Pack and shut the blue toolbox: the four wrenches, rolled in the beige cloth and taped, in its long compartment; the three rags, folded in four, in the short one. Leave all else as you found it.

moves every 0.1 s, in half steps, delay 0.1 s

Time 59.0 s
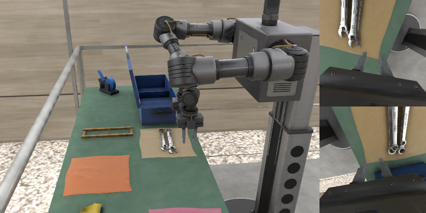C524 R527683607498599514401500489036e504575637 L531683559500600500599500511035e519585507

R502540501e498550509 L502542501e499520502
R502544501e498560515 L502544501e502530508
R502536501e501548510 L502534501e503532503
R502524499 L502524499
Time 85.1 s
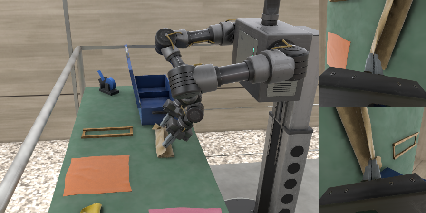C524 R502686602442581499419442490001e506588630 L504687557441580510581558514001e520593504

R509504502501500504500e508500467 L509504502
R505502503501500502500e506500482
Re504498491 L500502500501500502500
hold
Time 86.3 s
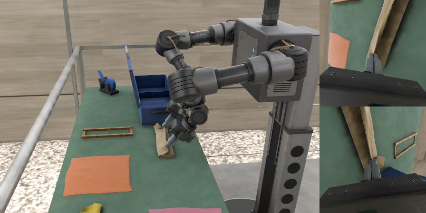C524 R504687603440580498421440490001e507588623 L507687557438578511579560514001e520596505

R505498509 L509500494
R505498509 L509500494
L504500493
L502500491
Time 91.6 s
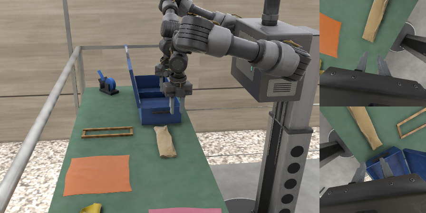C524 R508641612499600500402499519041e513545667 L517641551499600500596501527029e526549495

R481426555501528498504 L498426461499490498504e544428472
R476424564500528500500 L495424458500490500500e547436465
R474426573500528500503 L493426456500492500500
R469428577500528500500e551458553 L492428453500492500497
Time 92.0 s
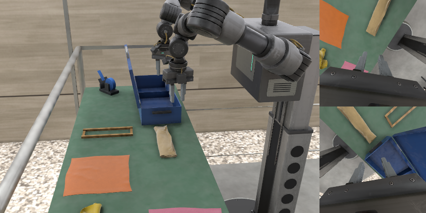C524 R504625624500600500407500538050e521535679 L516625543500600500594500534033e535535487

R465432578500526500504e554454541 L489432451499490498500e549452473
R466436573502526499500e546464533 L490436453499492498500e552444484
R467442571502524499500e542468524 L489442457498494501500e551448489
R470450566502522501500e539466513 L490448463498494501500e539464490
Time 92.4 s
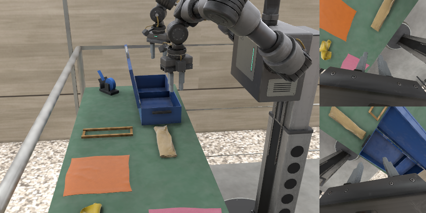C524 R497610640500600500417501556057e532527690 L514610533500600500592499540030e546525481

R475458554502518501503e529474507 L491458467500494500500e528478488
R480466541500514500500e518484506 L493468473500496500500
R486478524500510500500 L495480483
R493490512 L498490492
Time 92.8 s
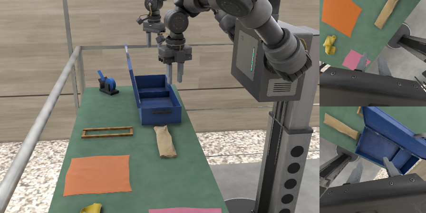C524 R492600652500600500426501567060e539522692 L512600526500600500590500543030e553519478

hold
L500500500500498500500
hold
hold
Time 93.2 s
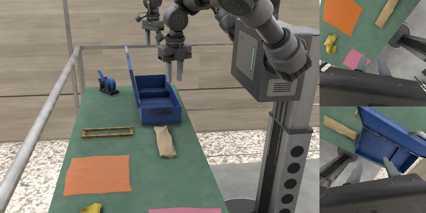C524 R491599654500600500427500568060e539521692 L512599525500600500590500544030e553519478

hold
hold
hold
R499500498
hold
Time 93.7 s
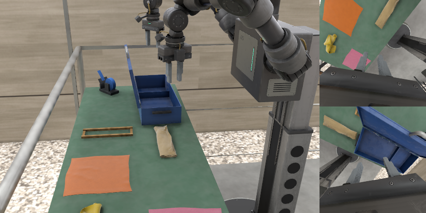C524 R491599654500600500427500568060e539521692 L512599525500600500590500544030e553519478

hold
hold
B500500499
B500500494
B500500486
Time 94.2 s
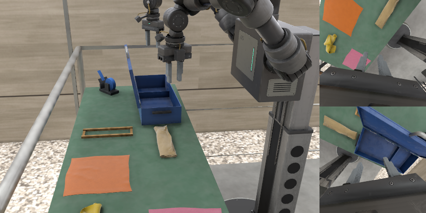C524 R491599653500600500427500568060e539521692 L512599525500600500590500544030e553519478

B500500475
R501500504 B500500465
R502500506 L499498504 B500500455
L500498506 B500500448
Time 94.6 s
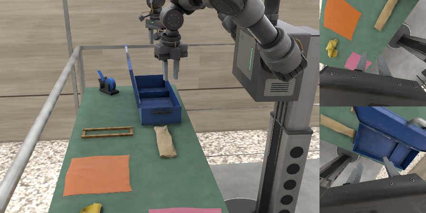C524 R496599662500600500432500573060e547521698 L508599532500600501593500538030e546519483

R503500503 B500500440
B500500433
B500500429
B500500424
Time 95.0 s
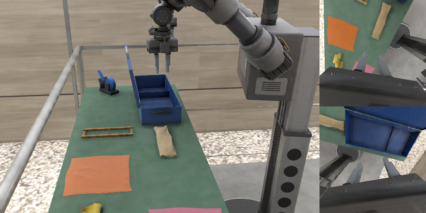C524 R511599684500600500446500584060e568521710 L501599554500600500598500521030e529519499

B500500421
B500500420
B500500420
B500500421
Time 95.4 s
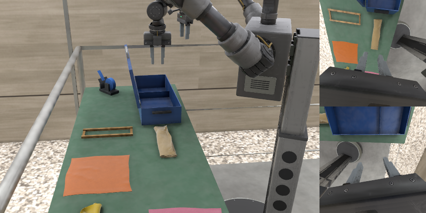C524 R538599707500600500467500594060e599521719 L497599584500600500600500497030e511519523

B500500423
B500500426
B500500432
B500500439
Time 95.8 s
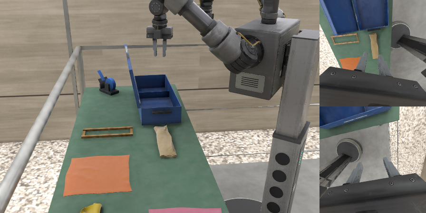C524 R568599724500600500490500599060e630521721 L500599613500600500597500474030e500519550

B500500446
B500500455
B500500463
B500500473
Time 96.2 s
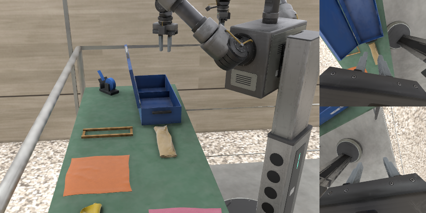C524 R592599731500600500506500600060e652521718 L506599633500600500591500459030e496519571

R498500499 L499500496 B500500483
R495500497
L497500497 B506500499
B516500501
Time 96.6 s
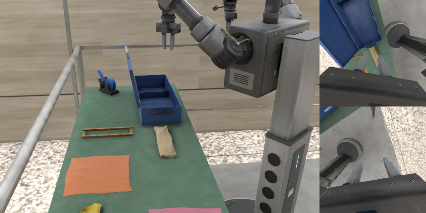C524 R600599732500600500512500599060e660521716 L509599639500600500589500454030e495519578

B528500500
B539500500
B548500500
B555500500
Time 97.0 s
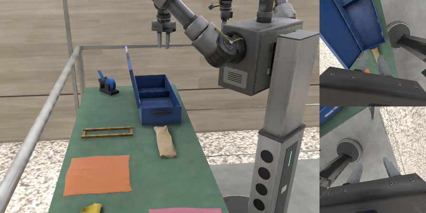C524 R593599739500600500512500599060e652521724 L502599646500600501589500454030e488519586

B561500500
B566500500
B567500500
B566500500
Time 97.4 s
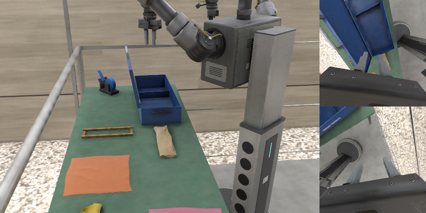C524 R575599759500600500512500599060e635521743 L484599666500600500589500454030e470519605

B562500500
B558500499
B551500499
B542500500
